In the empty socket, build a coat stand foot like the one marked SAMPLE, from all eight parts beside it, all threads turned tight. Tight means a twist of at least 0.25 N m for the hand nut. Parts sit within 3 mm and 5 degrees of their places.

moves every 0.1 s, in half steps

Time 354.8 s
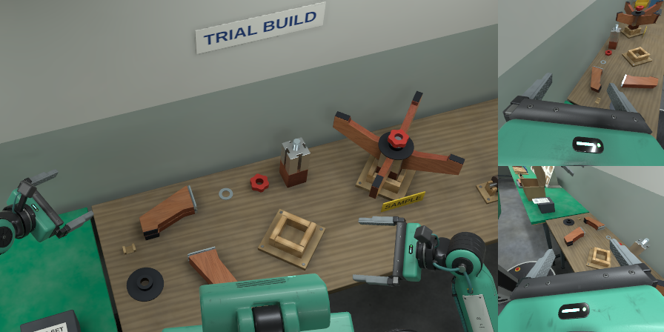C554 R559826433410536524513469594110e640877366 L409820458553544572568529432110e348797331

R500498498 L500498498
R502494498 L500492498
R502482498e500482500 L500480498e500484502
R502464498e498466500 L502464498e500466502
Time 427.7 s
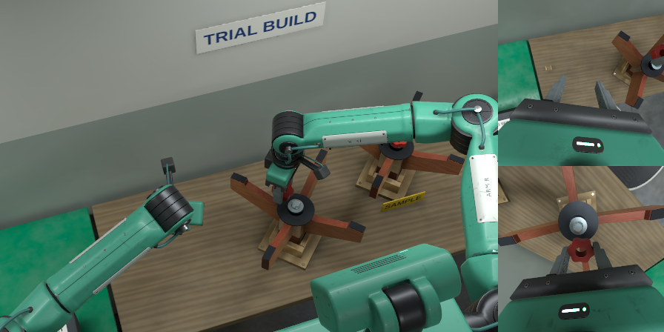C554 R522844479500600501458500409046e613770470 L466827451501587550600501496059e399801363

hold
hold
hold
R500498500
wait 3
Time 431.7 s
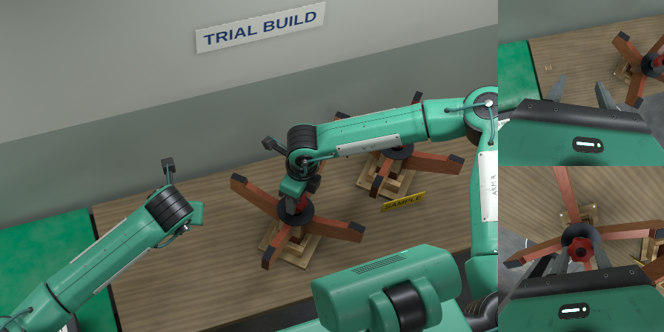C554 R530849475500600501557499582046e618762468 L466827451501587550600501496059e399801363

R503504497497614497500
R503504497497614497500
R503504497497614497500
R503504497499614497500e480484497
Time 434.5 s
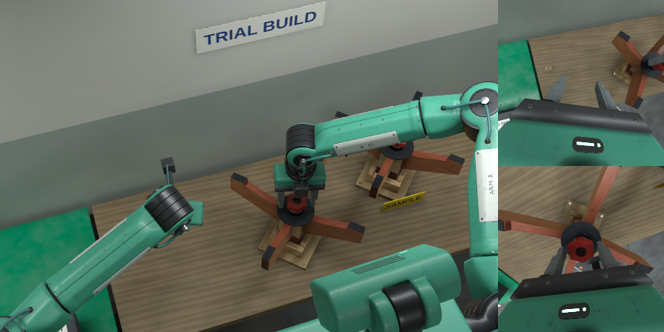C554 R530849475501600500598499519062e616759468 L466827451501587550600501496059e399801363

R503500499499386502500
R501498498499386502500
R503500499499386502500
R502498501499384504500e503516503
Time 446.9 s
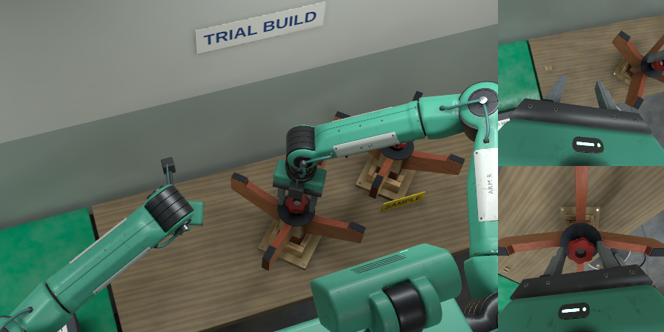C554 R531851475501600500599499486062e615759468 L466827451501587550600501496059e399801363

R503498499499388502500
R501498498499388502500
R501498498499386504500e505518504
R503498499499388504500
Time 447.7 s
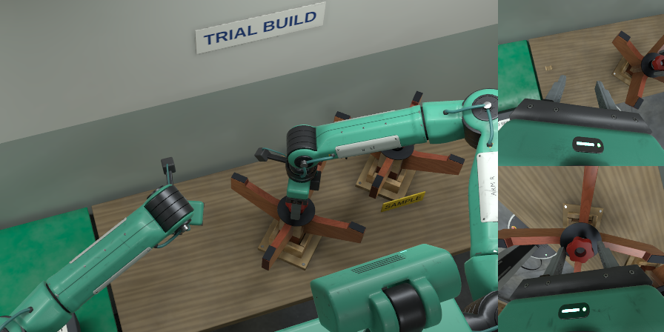C554 R531851475501600500504500600062e618765469 L466827451501587550600501496059e399801363

R501498498499388502500e501514503
R503498499499386502500
R503498499499388502500
R503500499499388502500e499512502
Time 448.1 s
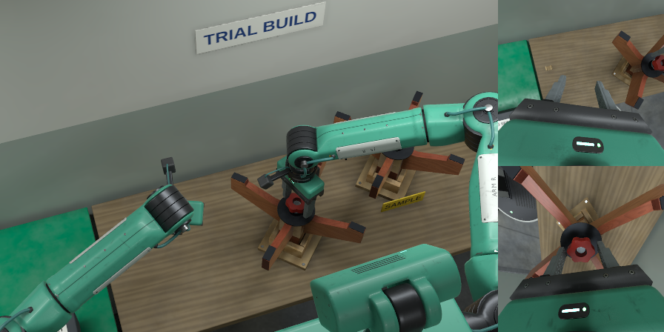C554 R531851475501600500429501570062e619768469 L466827451501587550600501496059e399801363

R501500498499388502500
R501498498497390501500
R503498499497404501500e499510502
R503498499499424502460
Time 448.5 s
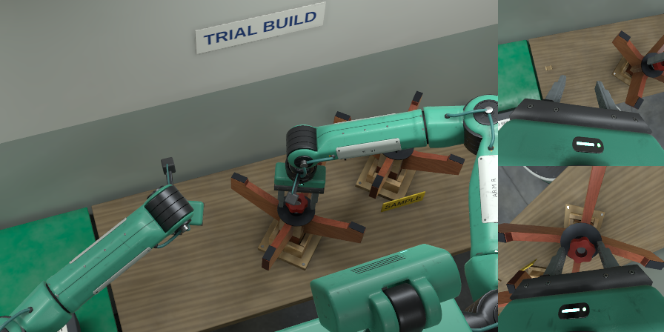C554 R530851475501600500400501499062e620770470 L466827451501587550600501496059e399801363

R503498499499456502460
R503498497500484500460
R503498499500498500490
R503498499500506500490
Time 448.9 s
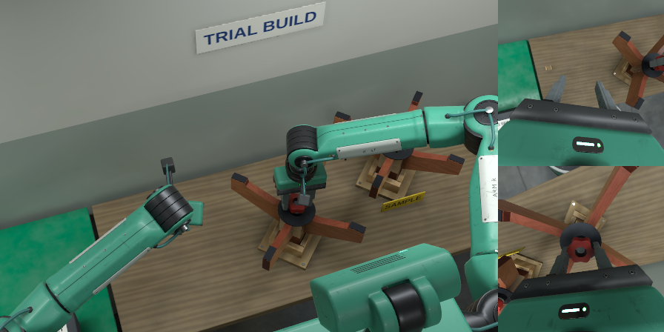C554 R530851475501600500402501479047e620770470 L466827451501587550600501496059e399801363

R503498497501532498490
R503500497501562498500
R503500497501592498500e492490499
R503500497501610498500
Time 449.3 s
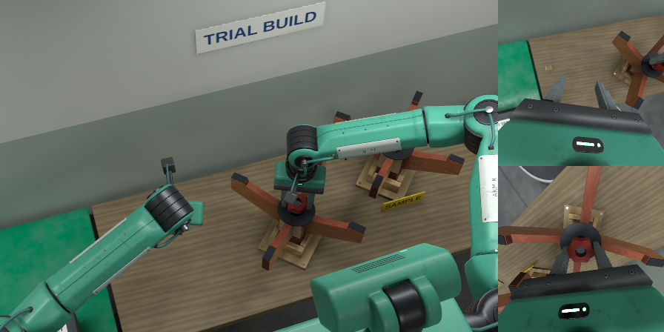C554 R530851475500600500402501520047e620769470 L466827451501587550600501496059e399801363

R503500497501616496500
R503500497501616496500
R503500497501616498500
R501500498501616498500e492490499
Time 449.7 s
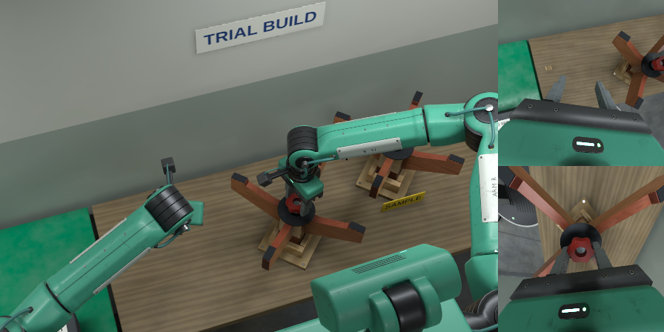C554 R531851475500600500452500588047e619768469 L466827451501587550600501496059e399801363

R501500498499616497500
R501500498499618497500e490486498
R503500499501616498500
R503500499501616496500
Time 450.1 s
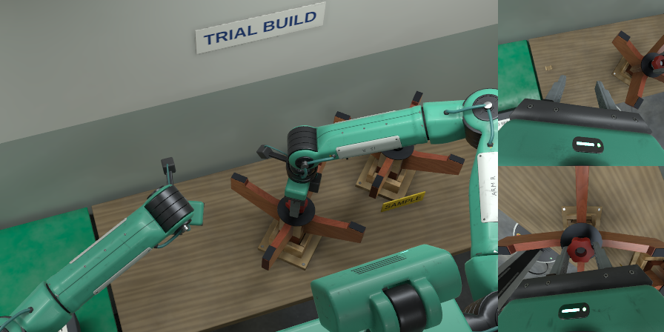C554 R531851475500600500535500594047e618764469 L466827451501587550600501496059e399801363

R502500501500616496500
R502500501501614496500e484486498
R502500501501600496500
R504500501501584496500
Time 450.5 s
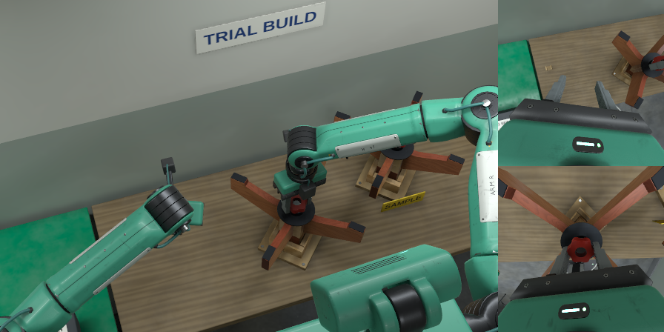C554 R530851475500600499592500539047e617762468 L466827451501587550600501496059e399801363

R504500500501570496500
R504500500501560496500
R504500500501556496500
R504500500500556496500e484488498
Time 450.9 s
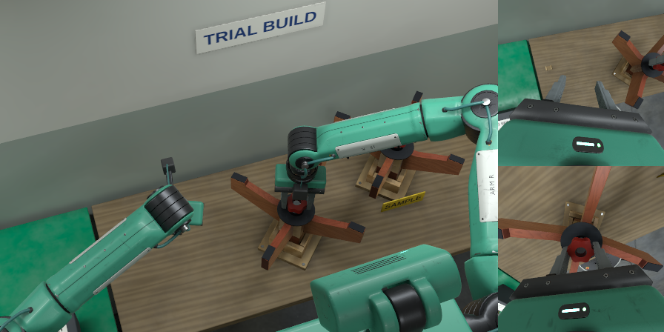C554 R530851475499600500600501493047e617760468 L466827451501587550600501496059e399801363

R504500500500558496500
R504500500500554494500
R506500500498536495500
R506500500498516495500
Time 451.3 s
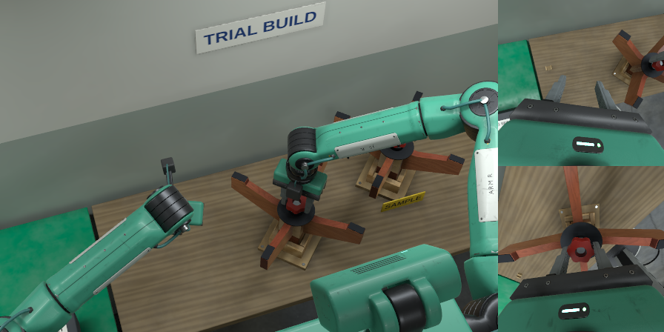C554 R530851475499600501592501460047e616758467 L466827451501587550600501496059e399801363

hold
hold
R504500500497498497500
R504500500499494497500
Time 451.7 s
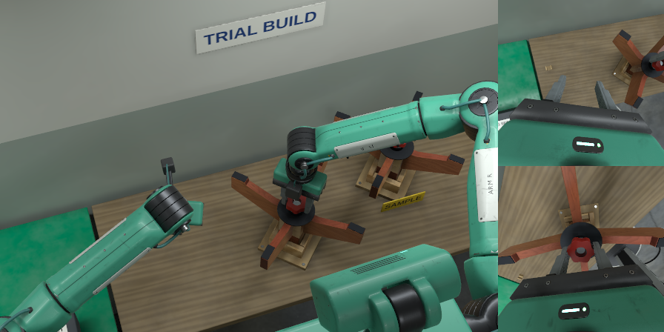C554 R530851475500600500591500460047e615758468 L466827451501587550600501496059e399801363

R504500500499494497500
R504500500499496497519
hold
hold
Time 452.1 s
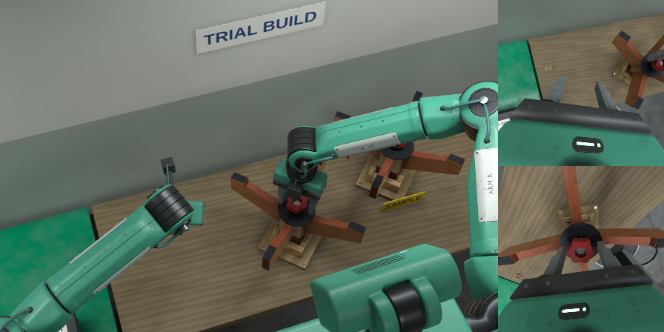C554 R531851475500600500592500462066e615758468 L466827451501587550600501496059e399801363

hold
R501494498
R501480498500504500500
R504462500500510500500
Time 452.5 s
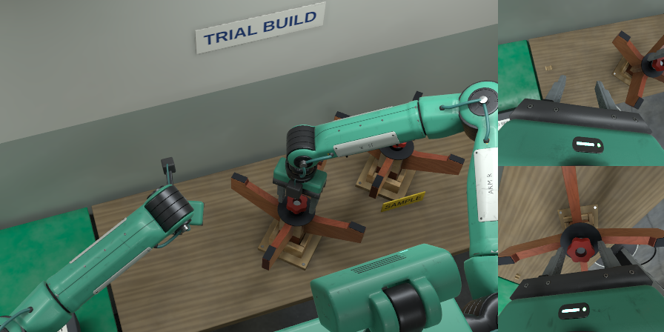C554 R530850475501600500592499461066e615757467 L466827451501587550600501496059e399801363

R515444501
R529434502
R553438507
R577446512
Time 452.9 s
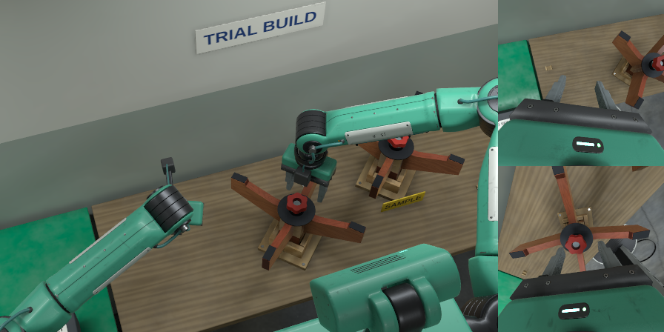C554 R536838476501600500591499458066e624751465 L466827451501587550600501496059e399801363

R593452514e586480475
R597452515
R593454514
R583458512
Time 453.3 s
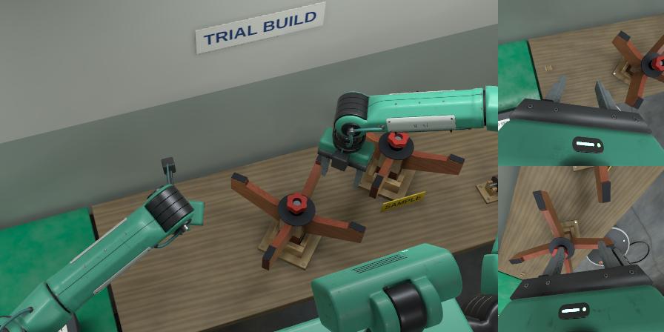C554 R556828480500600500591499458066e643748458 L467827451501587550600501496059e399801363

R563468509
R540478507
R521488501
R507496498
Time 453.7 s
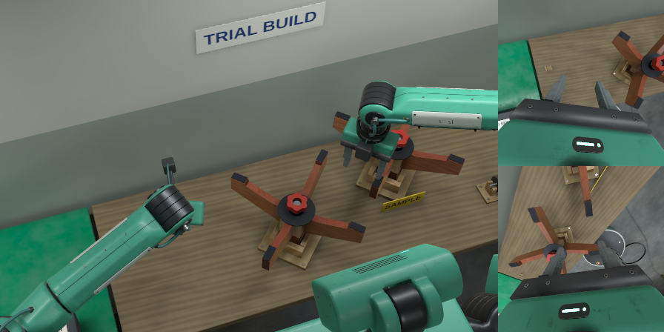C554 R566823481501600500591499458066e653748454 L467827451501587550600501496059e399801363

hold
hold
hold
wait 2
R499498497
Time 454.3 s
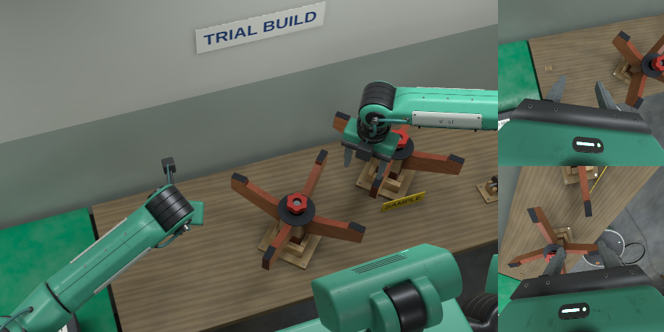C554 R566823481501600500591499458066e653748454 L467827451501587550600501496059e399801363

hold
hold
hold
hold
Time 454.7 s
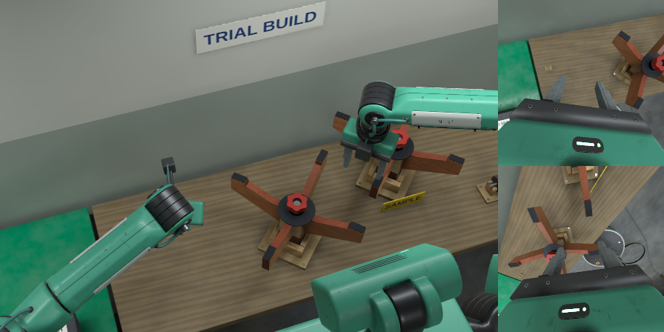C554 R566823481501600500591499458066e652748454 L467827451501587550600501496059e399801363

hold
hold
hold
hold
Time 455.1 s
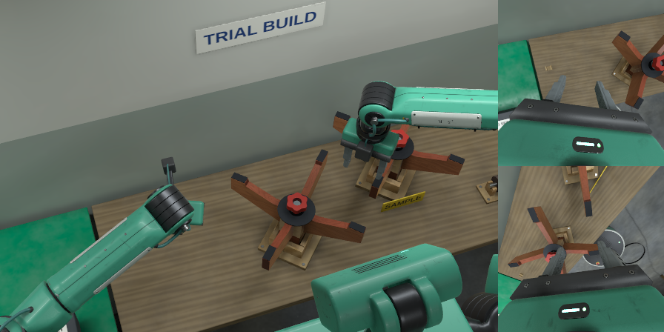C554 R566823481501600500591499458066e652748454 L467827451501587550600501496059e399801363

done
